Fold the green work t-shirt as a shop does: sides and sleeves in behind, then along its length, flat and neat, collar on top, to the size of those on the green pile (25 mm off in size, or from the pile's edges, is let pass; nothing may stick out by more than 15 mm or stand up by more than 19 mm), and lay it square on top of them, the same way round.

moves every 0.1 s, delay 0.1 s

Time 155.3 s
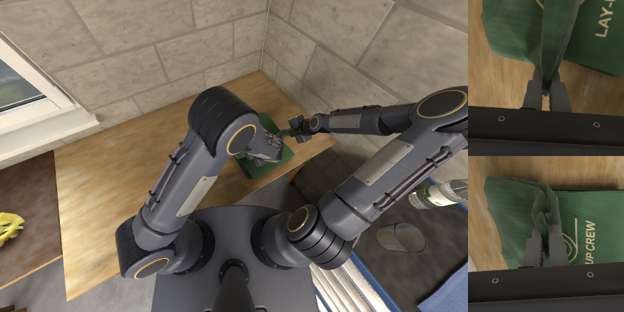C561 R564668378474585545543553426007e599561302 L515668350473585545543553426007e495555296 E498561

R489467519499500500500 L489467518499500499500
R489465519499500499500 L489465519
R489464519499500499500 L489465519499500499500
R490464518499500499500 L490465517
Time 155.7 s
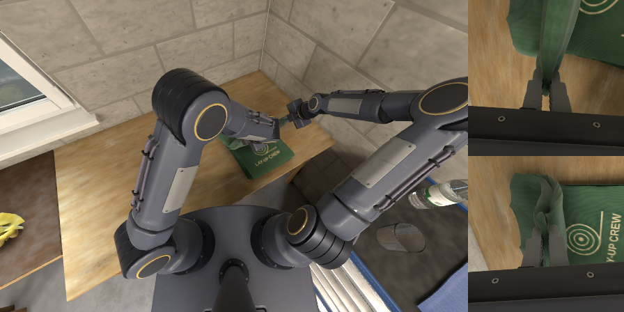C561 R559654386474586544543551426007e595556301 L510654358474586544543551426007e484548297 E498561

R491465516498500499500 L491465517499500499500
R491464516498501499500 L491465517498501499500
R492464516497501498500 L491464518497501499500
R494465515497501498500 L492465517496501498500
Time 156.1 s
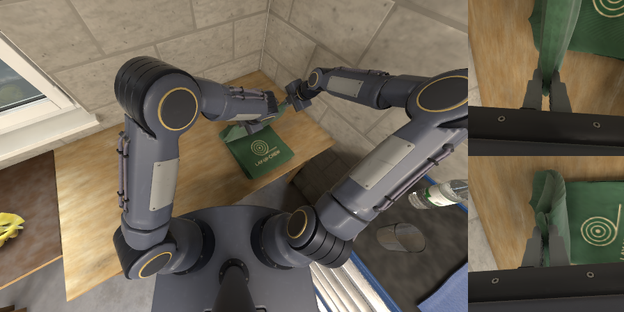C561 R556638394476588542543548424007e590552302 L507638366476587542543549424007e473544298 E498561

R496466513497502498500 L494466515496501498500
R497466510496502497500 L496466513496502498500
R499468507496502497500 L497468510497502498500
R500469505496502498500 L497469509496503497500
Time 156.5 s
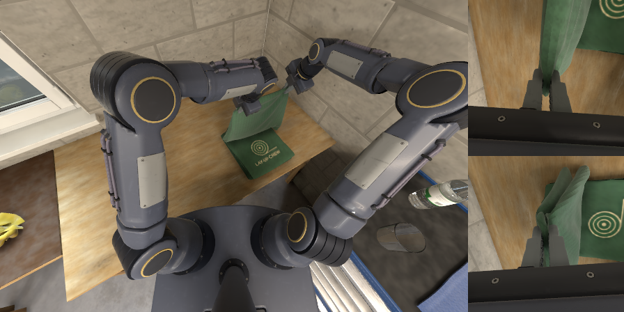C561 R555624400480591537543542420007e585551304 L505624373479591537543542420007e465542299 E498561

R502471503496503498500 L498471508496503497500
R502473501496504498500 L499474508496504498500
R503476499496504498500 L499476507496504498500
R503479499496504498500 L500479506496504498500
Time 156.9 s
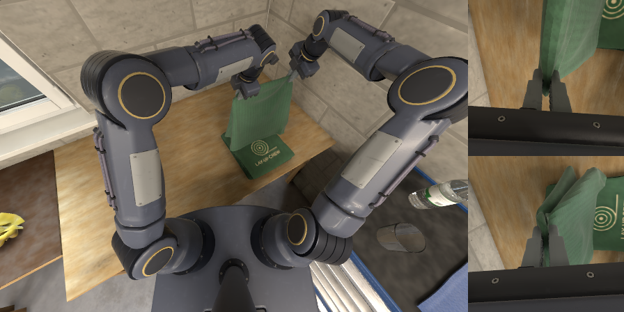C561 R556612401484593532540536415007e581550305 L505612377485594532540535415007e462542301 E498561

R502483499496504498500 L500482504497504499500
R501490498 L499491502498502499500
hold
L499499498
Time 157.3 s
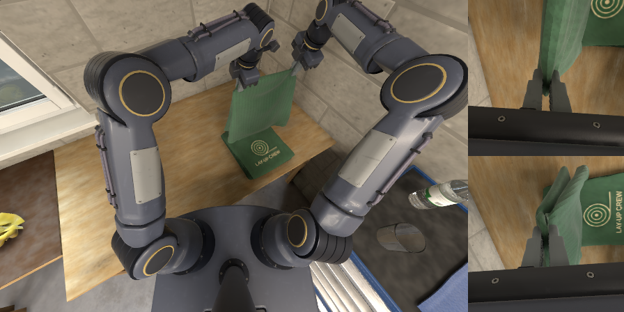C561 R557606401487595528537531412007e579550307 L505606379488595528537531413007e461544303 E498561

hold
hold
hold
hold
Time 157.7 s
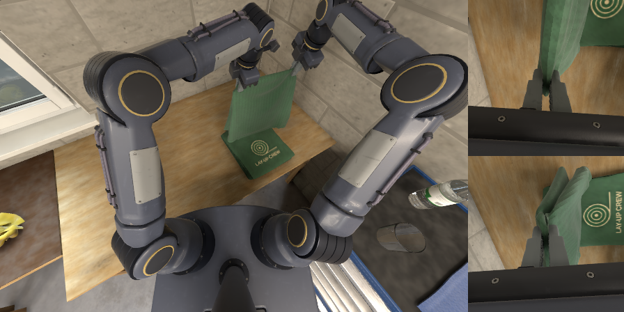C561 R557606401487595528537531412007e579550307 L505606379488595529537531413007e461544303 E498561

hold
hold
hold
hold
